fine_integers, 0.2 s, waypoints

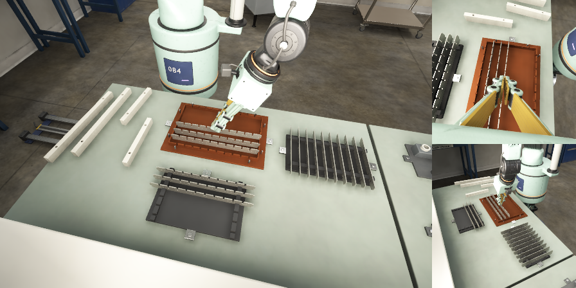R 433 232 55, 0 -40 -92, -100 0 0, 1. Camera 909 310 581, -60 -10 -79, -20 98 3
43292,23233,5505,19913,-19939,4169,111

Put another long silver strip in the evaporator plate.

43291,23001,5170,19956,-19989,4145,0
